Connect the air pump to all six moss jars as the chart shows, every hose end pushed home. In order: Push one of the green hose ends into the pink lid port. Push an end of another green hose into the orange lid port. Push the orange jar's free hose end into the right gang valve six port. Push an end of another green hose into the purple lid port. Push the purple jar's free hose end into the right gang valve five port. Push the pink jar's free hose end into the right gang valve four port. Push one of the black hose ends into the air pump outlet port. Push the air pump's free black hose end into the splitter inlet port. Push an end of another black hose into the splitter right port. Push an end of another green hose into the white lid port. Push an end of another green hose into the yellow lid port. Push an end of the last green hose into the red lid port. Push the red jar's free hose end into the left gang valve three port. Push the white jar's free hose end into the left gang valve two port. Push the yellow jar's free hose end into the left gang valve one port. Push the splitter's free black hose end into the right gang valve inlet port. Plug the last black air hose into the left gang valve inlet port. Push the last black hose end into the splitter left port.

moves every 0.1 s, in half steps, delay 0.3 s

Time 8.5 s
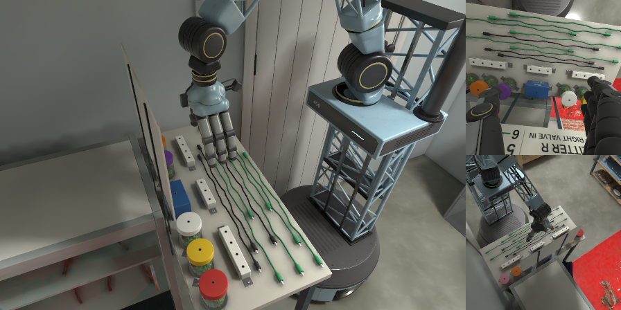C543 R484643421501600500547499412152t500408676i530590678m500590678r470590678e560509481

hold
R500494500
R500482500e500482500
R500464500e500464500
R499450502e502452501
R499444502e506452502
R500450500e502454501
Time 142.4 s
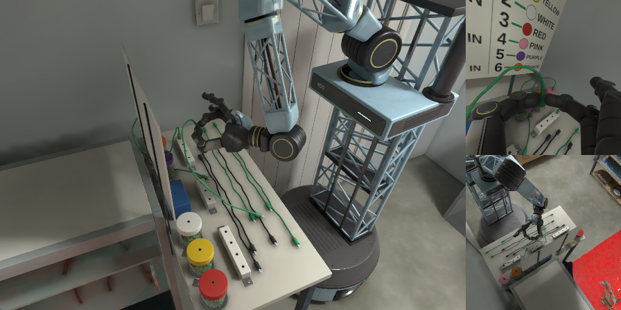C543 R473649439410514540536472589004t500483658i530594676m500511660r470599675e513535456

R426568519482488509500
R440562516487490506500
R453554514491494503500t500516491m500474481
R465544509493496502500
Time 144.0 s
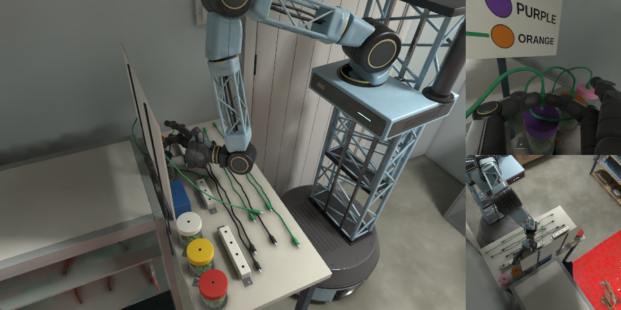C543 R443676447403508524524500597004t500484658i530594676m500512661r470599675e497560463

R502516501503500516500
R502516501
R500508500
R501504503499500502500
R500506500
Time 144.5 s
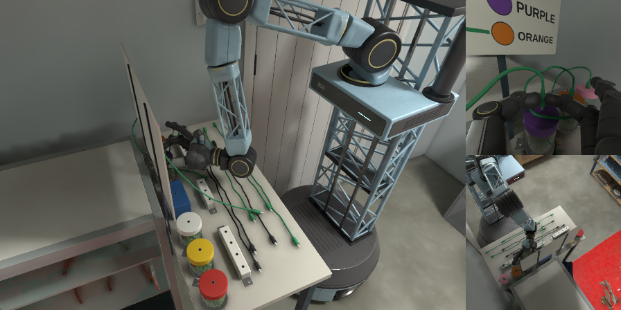C543 R443678447403502524524500597004t500484658i530594676m500512661r470599675e495565461

R500508500
R500508500
R500508500
R500508500t500517489m500472481r500500499
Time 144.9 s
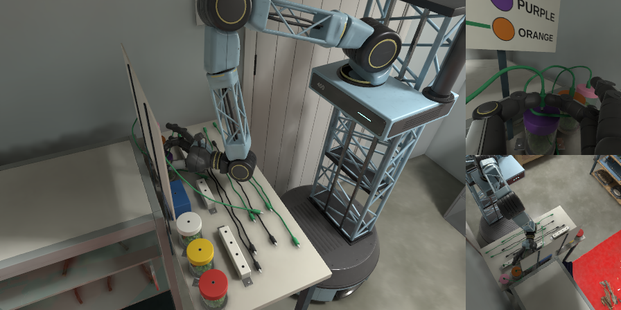C543 R443679447403500524524500597004t500484658i530594676m500512661r470599675e495568460

R500508500
Rr500499500
Rr500497501
hold
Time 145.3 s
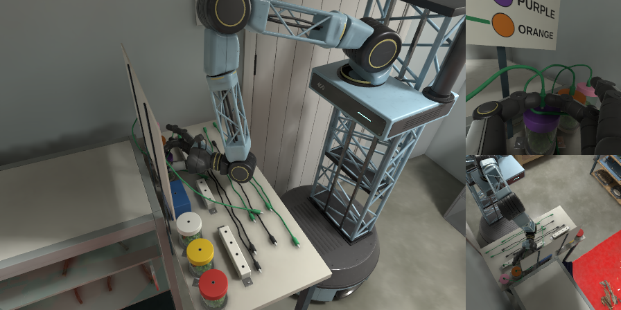C543 R443680448403500524524500597004t500484658i530594676m500512661r470598675e494569460

hold
R500506500
R500510500
R500514500
R500518500
R500520500
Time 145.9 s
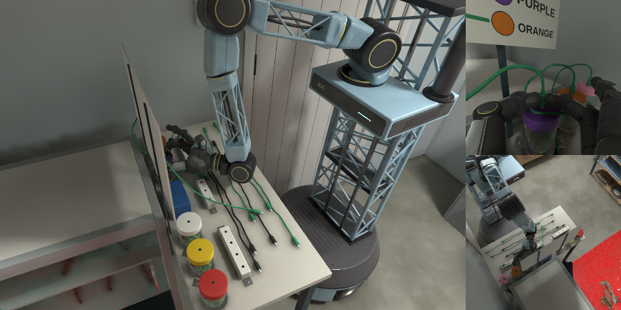C543 R443681448403500524524500597004t500484658i530594676m500512661r470596676e494570459

R500522500
R500518500
hold
R500520500
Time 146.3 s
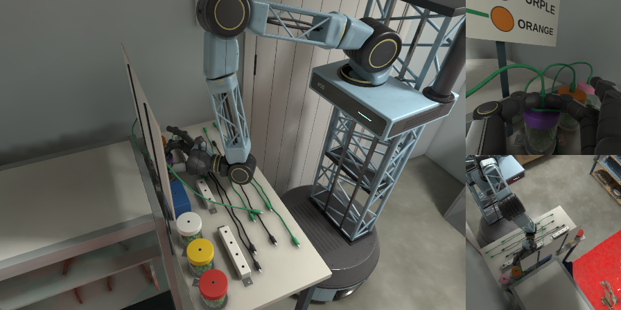C543 R443683448403499524524500597004t500484658i530594676m500512661r470595676e494572459

hold
hold
R501508498t500515491i500503499m500475483r500503499e504500487
R503500499t500505495i500512494m500490491r500514493e510490478
R503496499t500493500i500522488m500507497r500521488e511490472
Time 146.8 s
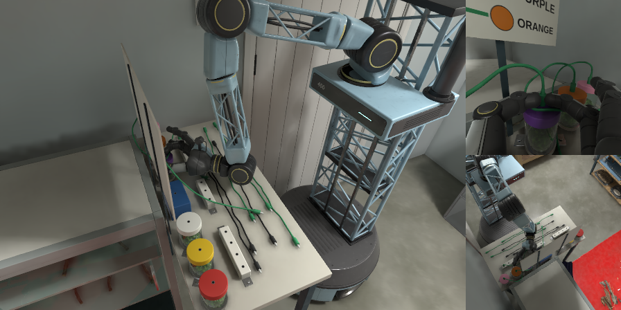C543 R443683448403499524524501597004t500484658i530594676m500512661r470595676e494572459

R508494496t500489500i500521487m500513499r500516490e511486474
R524484485501498492500t500487501i500516489m500515501r500519486e516466484
R539476473497494482500t500489501i500511491m500510502r500519484e522438497
R548470463496492469500m500503500r500517485
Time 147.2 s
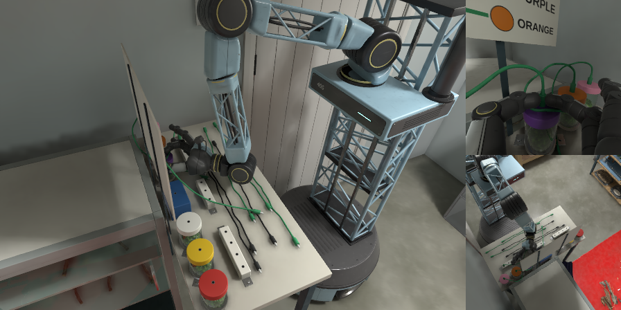C543 R443682448403500524524500597008t500482657i530610668m500514658r470609669e495570456

R551474456497490459500t500499500r500505496
R545480448498486449500t500502500m500499500r500497503
R537490445498486442500
R531494445501486441500
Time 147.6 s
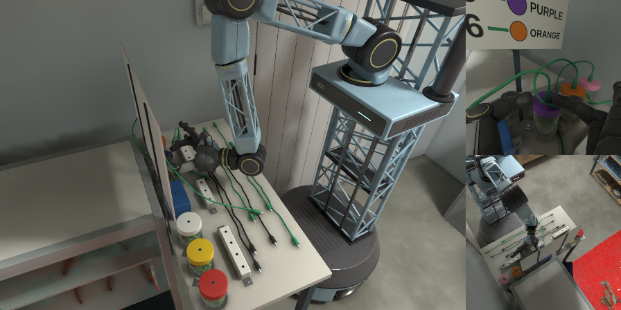C543 R451678441403516519519498598032t500470658i530624658m500526660r470630652e500559455

R531498445501486439500
R535500446503486440500r500499501
R542502449503486440500
R556510451503486442500
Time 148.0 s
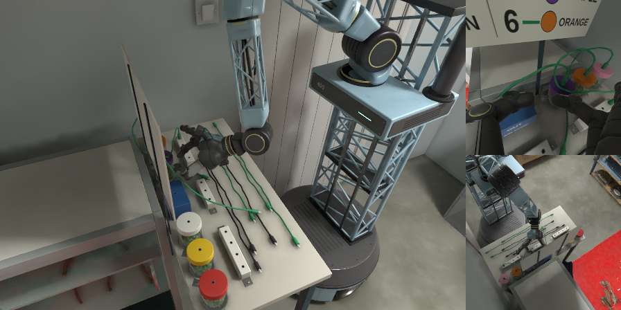C543 R460677430414551511508493599029t500473658i530624657m500525660r470626656e510536463

R570514456502486444500
R589522460504484444500e523474512
R604526465503484446500e509490511
R616534469503484448500e491506514
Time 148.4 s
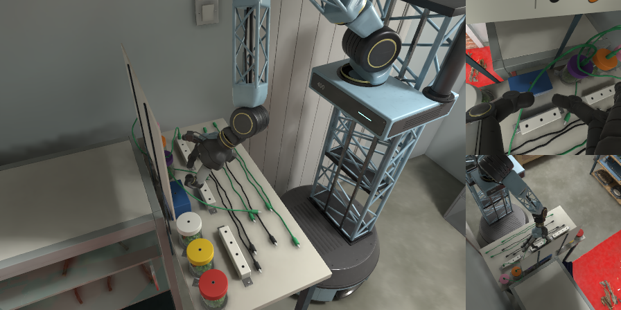C543 R470679419440580505495490599029t500473658i530624657m500525660r470625657e520521468

R619538472504484449500e472524516
R616544474506484451500e454546518
R608548475507486454500e442562516
R593552481506488462500e438572509
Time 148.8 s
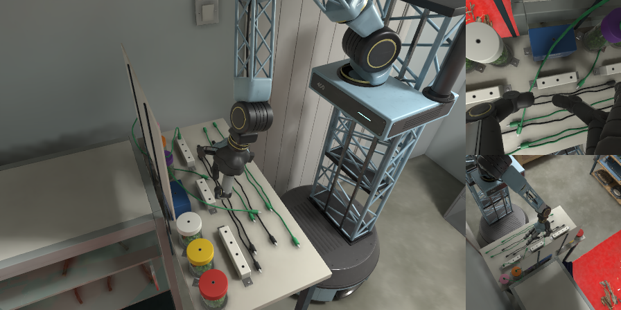C543 R493684412471596503480491598029t500473658i530624657m500525660r470625657e523519469

R575554485506490470500e441574499
R554552489506494477500e452568492
R537544491504496482500
R521528494
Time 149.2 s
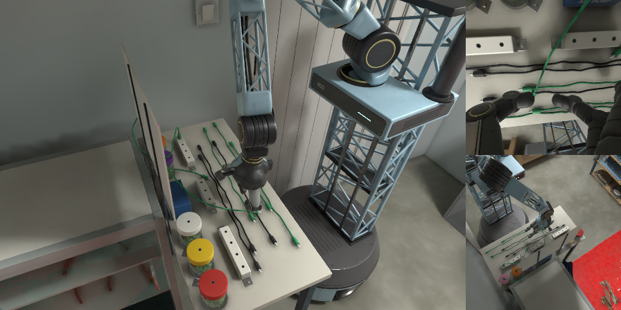C543 R515694408497600506469494595028t500473658i530624657m500525660r470625657e513529471

hold
hold
R502500501
R502500501501498498500
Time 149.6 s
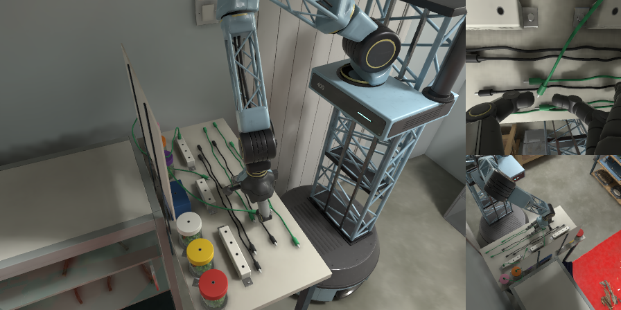C543 R522702406507599508466495594028t500473658i530624657m500525660r470625657e506540469

R498506499501494498500
R492516497501486498500
R490522499501484498500
R492518497501486498500
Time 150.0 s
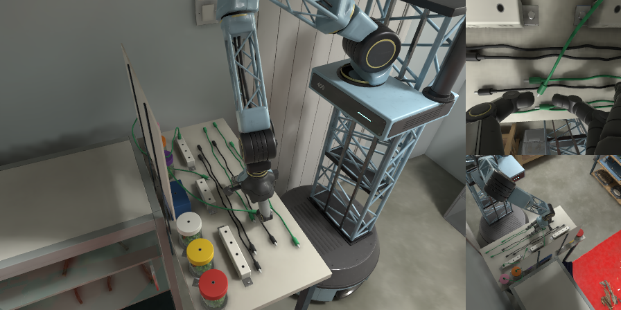C543 R522702406507599508465495594028t500473658i530624657m500525660r470625657e506540469

R496512499
hold
R500504500
hold
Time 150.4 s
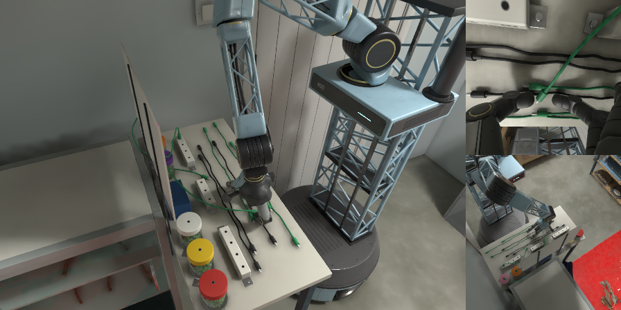C543 R520705406508599510456495590028t500473658i530624657m500525660r470625657e503544469

hold
hold
hold
Rt500504500m500496500
Rt500505500m500495500
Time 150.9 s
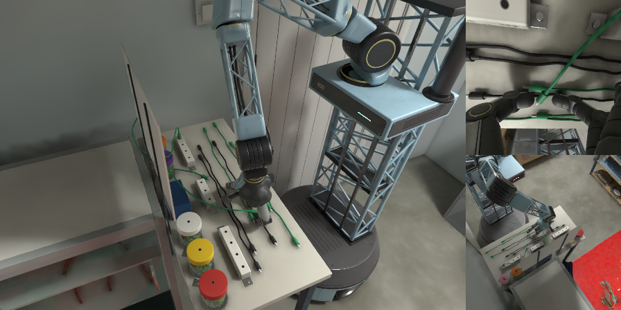C543 R520706406508599509456495590028t500473658i530624657m500525660r470625657e503545468

Rm500495500
Rt500504500m500495500
Rt500503500m500495500
Rt500503500m500495500
Rt500504500m500495500
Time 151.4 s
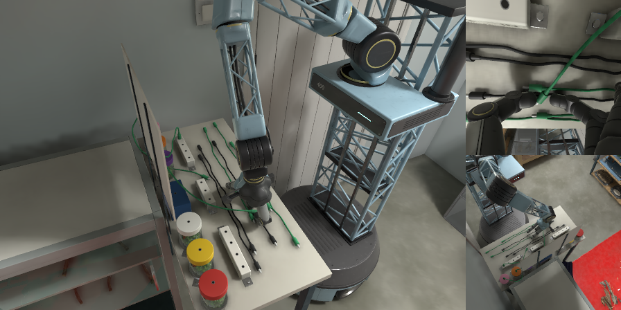C543 R520706406508599509456495590019t500477658i530624657m500520660r470625657e503545468

Rt500504499m500495500
Rt500501499m500498499
Rt500506496i500496504m500490494r500497503
Rt500511493i500493506m500482489r500493506
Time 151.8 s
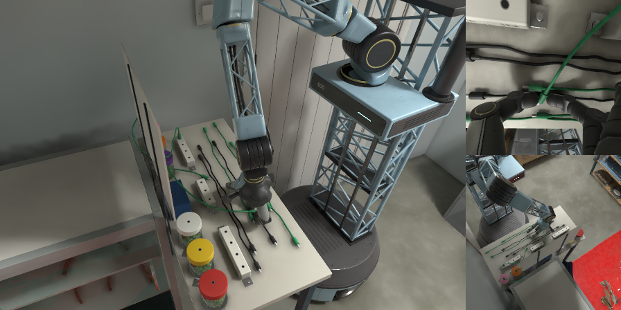C543 R520706406508599509456495590011t500480659i530624657m500515660r470625657e503545468

Rt500513492i500493506m500480487r500491507
Ri500492506m500482489r500492506
Rt500511494i500492506m500485492r500492506
Rt500507497i500492506m500490496r500492505
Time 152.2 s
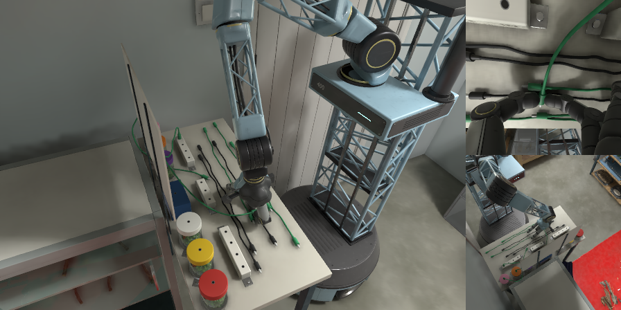C543 R520706406508599509456495590006t500482657i530620661m500511658r470620661e503545468

Ri500492505r500492505
Ri500492505r500492505
R500500500t500507496i500492505r500492505
R499482508499504502500i500492505r500492505
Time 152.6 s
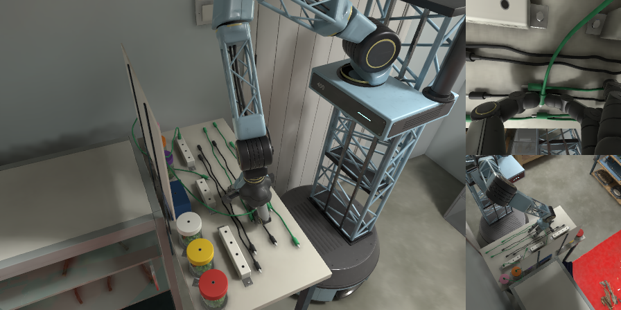C543 R520706406508599509456495590006t500482657i530611668m500511659r470610668e503545468

R498460518498512506500
R499442534496524511500
R499438548497534516500t500508495i500499500m500488493
R497446560497542520500t500510494m500485491r500499500
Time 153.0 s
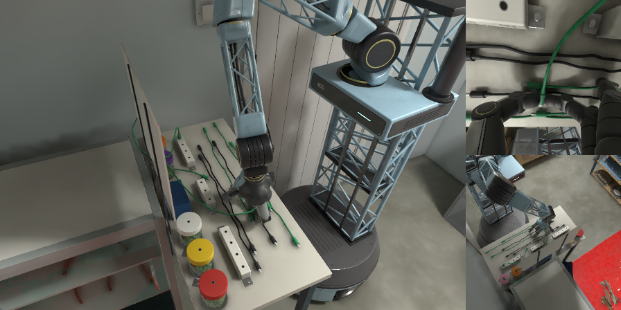C543 R520704407507599509458495590006t500482658i530601674m500511659r470601674e503544469

R494458568499548521500t500512493i500499500m500483489
R496466568503550522500t500514492i500498501m500480488r500499500
R494470570505552523500t500515491i500497501m500478486r500498501
R494472568507552523500t500516490i500497501m500476484r500497501
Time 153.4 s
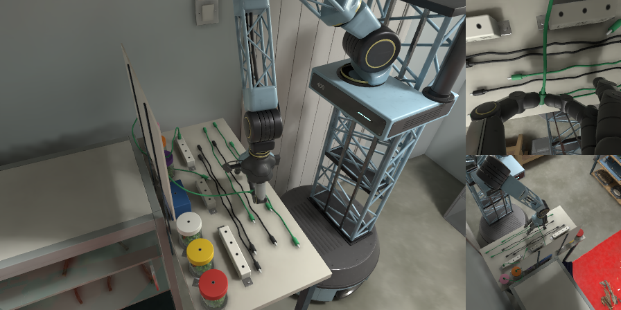C543 R519692417497600506483493598005t500482658i530599675m500511659r470598675e515526473

R494474570509552524500
R494474570513550523500t500517490i500499500m500475484
R494474570514550522500
R492476575515548524500
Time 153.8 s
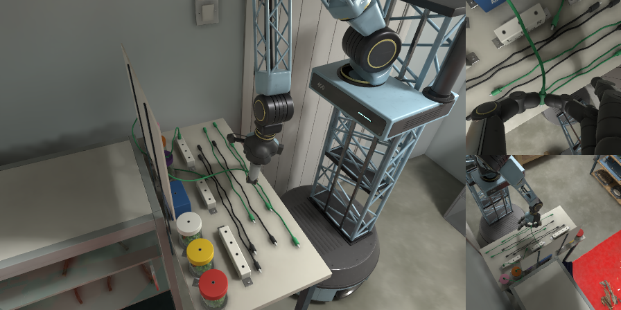C543 R518686432484598513521491597005t500483658i530595676m500511659r470595676e528513470

R487478582519546525500
R479480594521542530500
R473482605521538537500
R468484616524530542500m500474482e483520475
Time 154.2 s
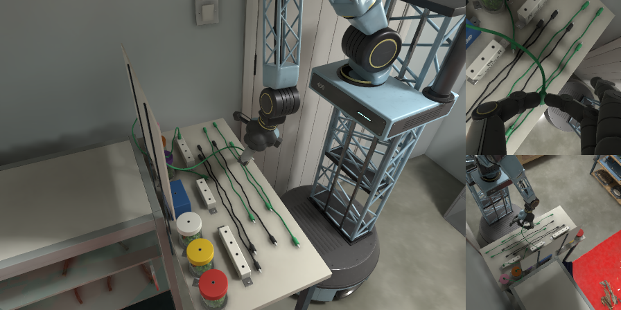C543 R516681447476593528555489583005t500483658i530595676m500511660r470595676e535508467

R464488621527526545500
R454492619529522546500
R445496614533516547500
R427502585536506544500
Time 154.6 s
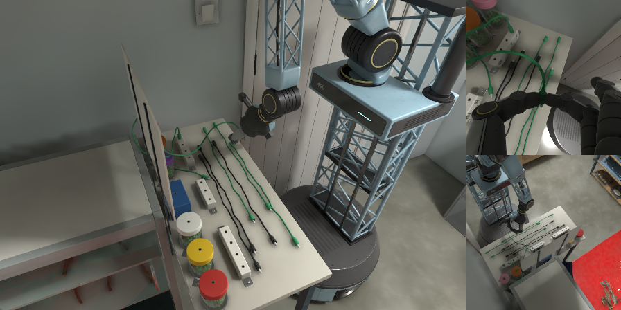C543 R510677470464580548576496564004t500483658i530595676m500511660r470595676e536509463

R409512550538494538500
R396520514538482532500
R387528483538470525500
R385534466535464522500
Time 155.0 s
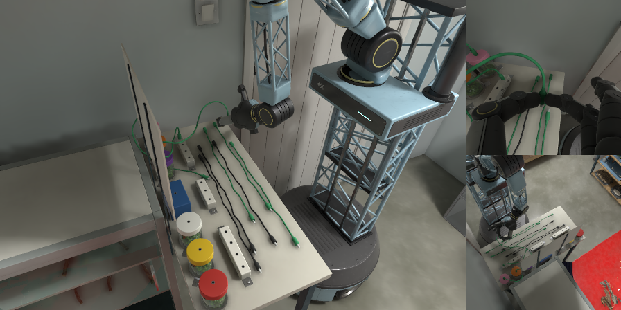C543 R497677491448554567582507557004t500483658i530595676m500511660r470595676e524522455

R391540459529464520500
R405544464524468516500
R420548473519474513500
R438546483513480511500
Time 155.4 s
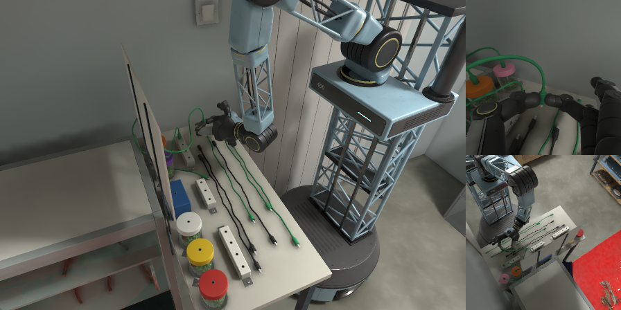C543 R473682488428527564568504574004t500483658i530595676m500511660r470595676e513544441

R455542489508484507500
R471530492505490504500
R487516496
R496506499502498501500t500515490i500499501m500475483r500499500
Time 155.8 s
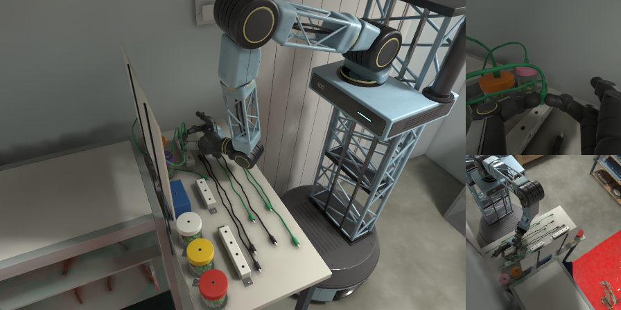C543 R457691484417514554555501584004t500483658i530595676m500511660r470595676e508564433

Rt500512493i500497502m500480488r500497501
Rt500509495i500495502m500485491r500495502
Rt500508496i500497501m500487493r500498501
Ri500500499r500501500
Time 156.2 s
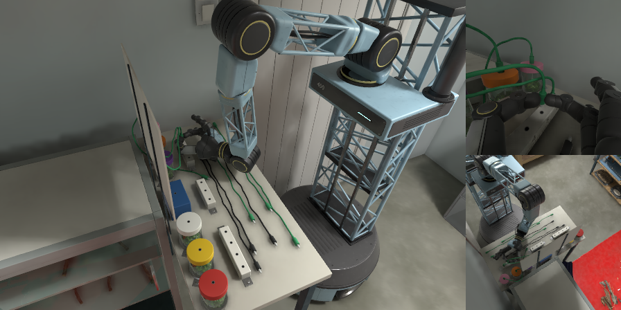C543 R455694483415512552552500585005t500483658i530595676m500511660r470594676e506570431

Ri500503499
hold
hold
hold
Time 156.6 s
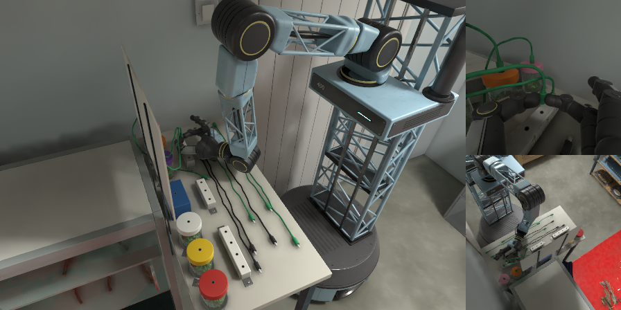C543 R455694483415512552552500585005t500483658i530591677m500511660r470592677e506571431

R500508500504500495500i500501500m500487492r500501499
R502516501508500490500
R502514501507500492500
R500508500
R500504500
R499504502
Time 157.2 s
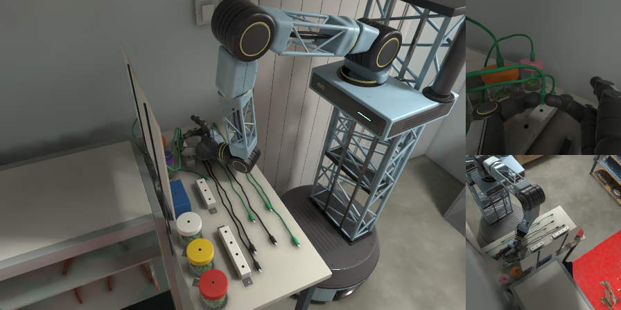C543 R455695483416513552552496585005t500483658i530595677m500511660r470594676e506571431

R499506502
R500508500
R501508498
R500508500t500509495m500486491
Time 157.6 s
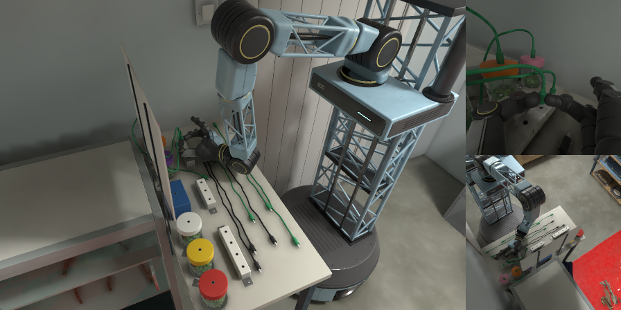C543 R455697483416514552552494585005t500483658i530595677m500511660r470594676e506572431

Rt500510494m500483489
R500506500t500512493m500481488
Rt500514492m500478486
Rt500515491m500476484
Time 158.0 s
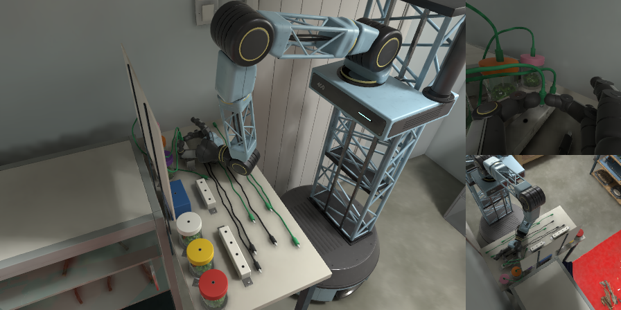C543 R455698483416514552552494585005t500483658i530595677m500511660r470594676e506574430

Rt500517489m500474481
R502506501
R502510501
R503514499
R503518499
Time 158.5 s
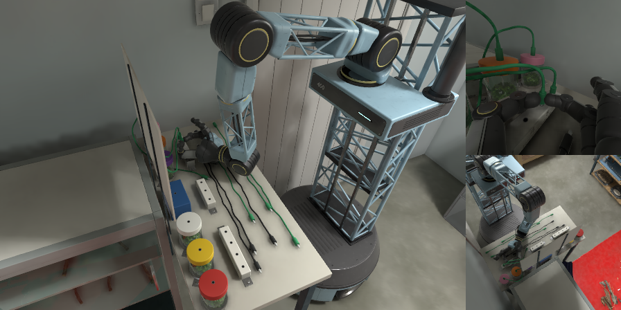C543 R455698483416514552552494585004t500483658i530595677m500511660r470594676e506574430

R503520499
R503518499
R503516499
R503518499
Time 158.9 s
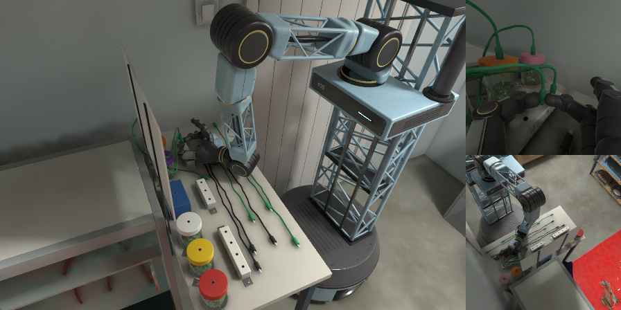C543 R455700483416513552552494585004t500483658i530595677m500511660r470594676e505576430

hold
hold
R504508499t500509495m500486492
R505500497t500501500m500499500
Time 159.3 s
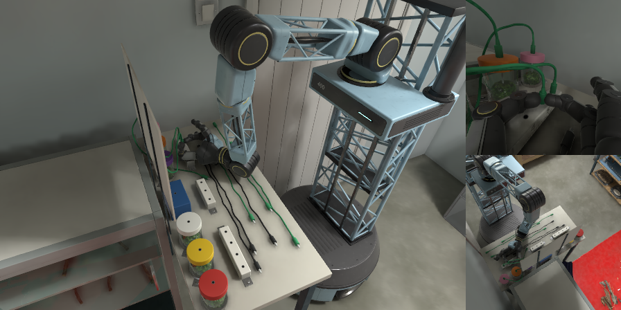C543 R455700483416513552552495585004t500484658i530595677m500511660r470594676e505576430

R505496497t500499500m500501500
R508494496501500498500
R520484485498502493500t500499499m500501499
R530474472494504487500t500498500i500502499m500502500r500502499
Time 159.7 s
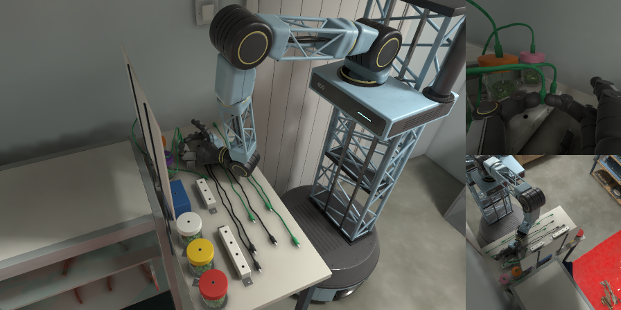C543 R455700483416514552552495585005t500483659i530595677m500512661r470594676e505576430

R539466458488506479500t500495500i500512493m500506500r500513494e537406498
R541464453484510472500t500493500i500517491m500509500r500520489e546384509
R536468449480512464500t500490500i500517490m500511500e539374541
R529474453477514461500t500494500i500515489r500515489e528374575
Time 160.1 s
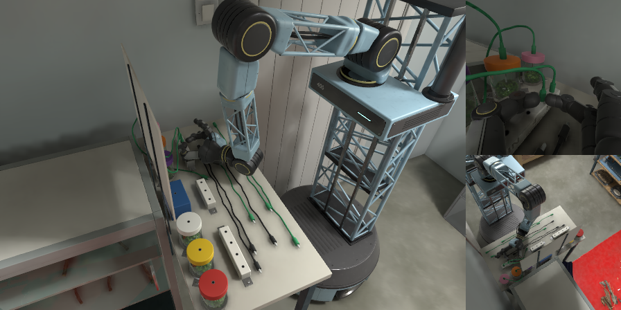C543 R459697480417519553553494585008t500482658i530595677m500513660r470594676e508569430

R522476454474514458500i500511491m500504500r500512491e528380587
R520478454471516454500i500512490r500509493
R518480451467516453500r500505496
R518484453465518454500i500505496
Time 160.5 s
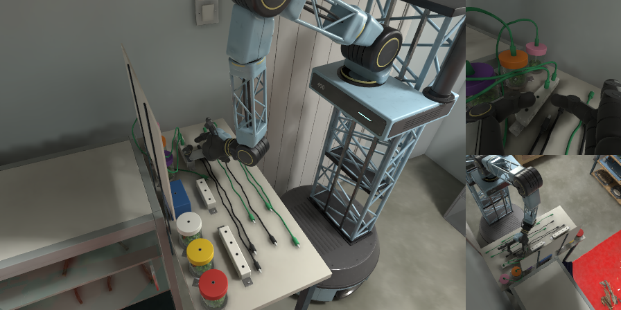C543 R467691470428543555557492581027t500474658i530613667m500524660r470614665e515545437

R515488456464518456500i500503497r500502499
R513492460462520456500
R509498467461520459500i500501499
R506504475463520465500
